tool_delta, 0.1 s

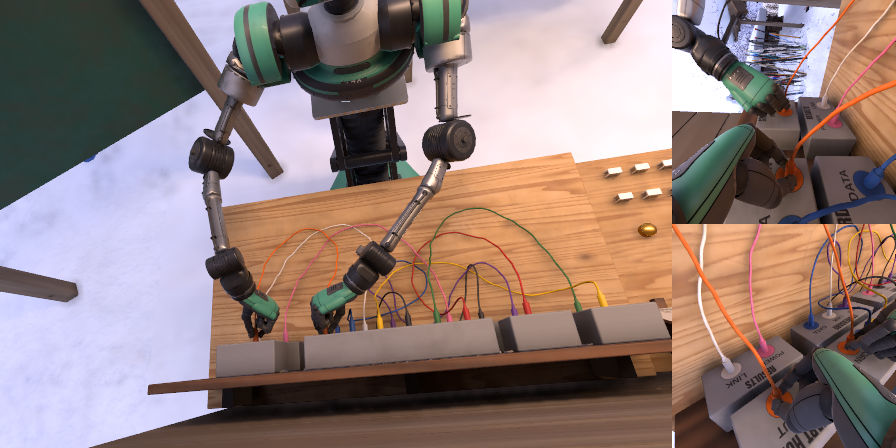R -355 855 57, -35 55 -76, 80 60 6, 0, tips 16 37 123, 16 58 125, 7 45 63, -10 43 56, -22 42 51. L -180 857 63, -17 61 -77, 96 27 0, 0, tips 17 -37 123, 16 -58 125, 7 -45 62, -10 -43 56, -22 -42 51. Base. Camera 1021, -17 92 36, 98 18 0

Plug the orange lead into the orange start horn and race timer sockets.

R494498510501499500500t503533483i507466481m500500500r500500500l500500500 L495504509499500500500t501467483i506535480m500500500r500500500l500500500 B500500500
